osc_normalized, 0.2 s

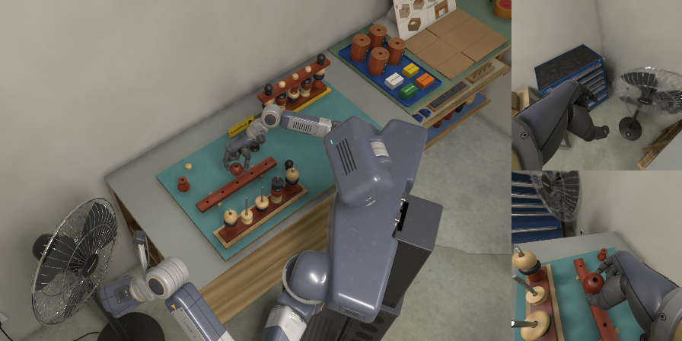R 479 -254 178, -11 38 -92, 95 30 1, 27, tips 15 17 125, 15 74 125, 6 44 63, -10 42 56, -22 41 51. L 497 383 495, 29 -29 -91, -70 -71 0, 37, tips 15 -11 124, 15 -83 126, 6 -43 74, -10 -40 66, -21 -39 59. Base. Camera 31 686 1650, 21 -53 -82, -93 -38 1

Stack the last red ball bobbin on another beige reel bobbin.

[-0.146, 0.191, 0.139, -0.008, 0.003, 0.099, 0.76, 0.000, 0.000, 0.000, 0.000, 0.000, 0.000, 0.000, 0.000, 0.000, 0.000, 0.000, 0.000, 0.000, 0.000, 0.000, 0.000, 0.000, 0.000, 0.000, 0.000, 0.000, 0.22, 0.000, 0.000, 0.000, 0.000, 0.000, 0.000, 0.000, 0.000, 0.000, 0.000, 0.000, 0.000, 0.000, 0.000, 0.000, 0.000, 0.000, 0.000]
